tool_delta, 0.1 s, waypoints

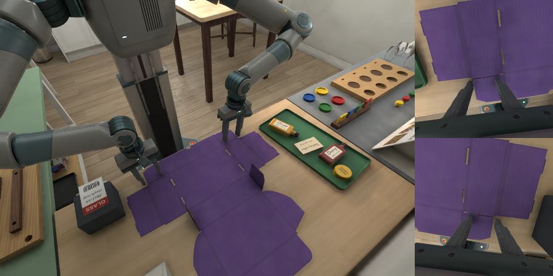R -245 660 399, 5 100 3, -85 6 -52, 56. L 72 660 594, -5 100 -3, -85 -6 -52, 57. Base. Camera 674, -4 75 66, 100 5 0

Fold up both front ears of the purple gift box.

R500491501501500500499 L500509501499500500498 B501501500
